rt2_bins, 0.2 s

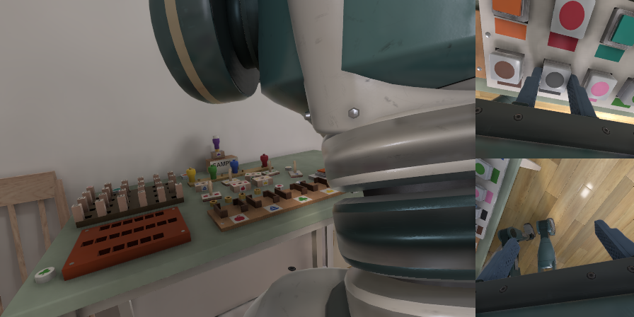R 384 -271 235, 0 0 -100, 0 -100 0, 110. L 419 -12 33, 0 0 -100, 71 -70 0, 38. Base. Camera -240 80 211, 91 37 -20, 36 -93 -10

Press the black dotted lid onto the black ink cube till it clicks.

0 128 128 128 128 128 128 0 128 128 128 128 128 128 144 128 128 128
